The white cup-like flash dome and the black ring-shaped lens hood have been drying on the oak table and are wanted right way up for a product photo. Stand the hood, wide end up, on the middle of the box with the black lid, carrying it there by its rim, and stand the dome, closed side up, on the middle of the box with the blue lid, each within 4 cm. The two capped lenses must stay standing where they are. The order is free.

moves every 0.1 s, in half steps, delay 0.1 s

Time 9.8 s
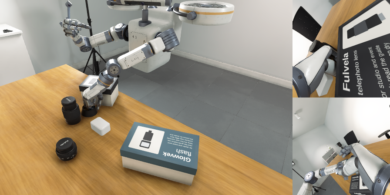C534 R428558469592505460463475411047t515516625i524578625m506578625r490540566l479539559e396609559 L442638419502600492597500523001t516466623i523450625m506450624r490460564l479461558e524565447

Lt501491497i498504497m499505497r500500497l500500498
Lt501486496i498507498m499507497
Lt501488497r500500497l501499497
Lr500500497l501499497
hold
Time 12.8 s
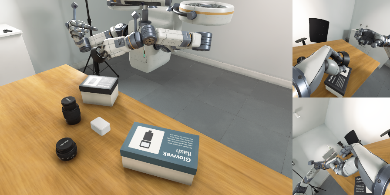C534 R438558463592505460463475411047t515516625i524578625m506578625r490540566l479539559e396608554 L456580447447563556581520555000t515465624i523451625m505452624r490458556l478458551e562568454

R509500494 L521466537531490520500
R507500495 L521466537532490520500
R505500495 L522464539533492522500
R505500495 L522466539531492522500
R506500497 L521468537531492520500
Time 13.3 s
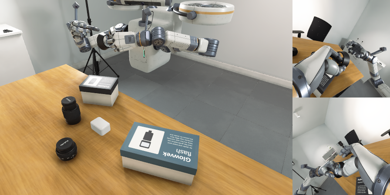C534 R440558461592505460463475411047t515516625i524578625m506578625r490540566l479539559e397608553 L461569457431533565572517568000t515465624i523451625m506451624r490458556l478458551e573576458

L519470533528492519500
R504500497 L513476526522494516500
L509486517514498509500
L504492509507500505500
hold
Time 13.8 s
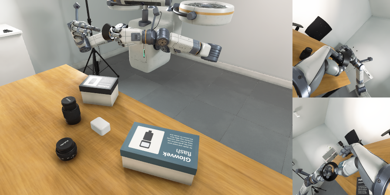C534 R441558460592505460463475411047t515516625i524578625m506578625r490540566l479539559e397608552 L465562464425510565566512574000t515465624i523451625m506451624r490458556l478458551e579584462

hold
hold
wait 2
L500502500
L500502498
L500502498500498500500
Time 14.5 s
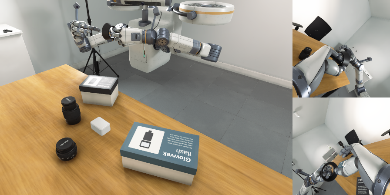C534 R441558460592505460463475411047t515516625i524578625m506578625r490540566l479539559e397608552 L465562464425510565566512574000t515465624i523451625m506451624r490458556l478458551e579584463

hold
hold
hold
R507502496502498500500t500506500i500495500m500495500
R515504493504498497500 Lt499489497m500504499
R526506489505498495500t500506500i500495500m500495500
